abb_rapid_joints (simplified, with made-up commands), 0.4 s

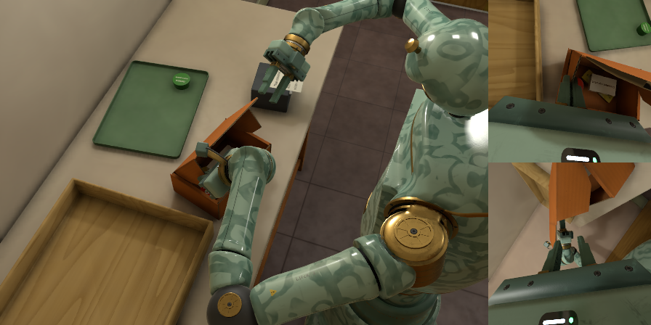R joints 79 59 -75 113 -61 45 63, 463 -90 220, 9 92 -37, -66 -22 -71, 30. L joints 84 47 -83 125 -164 92 44, 521 149 139, 63 -12 -76, -16 -99 2, 2. Torso joints 321. Base. Camera 180 672 1071, 24 -53 -82, -91 -42 0
T_ROB_R: MoveAbsJ [79.5,58.9,-75.4,113.3,-61.2,45.4,62.7], v10, fine, tool0;
T_ROB_R: g_MoveTo 30.3;
T_ROB_L: MoveAbsJ [84.1,46.7,-83.0,124.8,-163.9,92.2,44.2], v10, fine, tool0;
T_ROB_L: g_MoveTo 2.3;
Set_torso [321.3];
Set_base [0.0,0.0,0.0];

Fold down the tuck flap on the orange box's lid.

T_ROB_R: MoveAbsJ [58.3,54.9,-60.2,107.3,-35.3,44.7,43.7], v300, fine, tool0;
T_ROB_L: MoveAbsJ [83.7,47.0,-82.8,124.8,-164.0,91.5,44.6], v10, fine, tool0;
T_ROB_L: g_MoveTo 0.0;
Set_base [0.3,0.1,0.0];
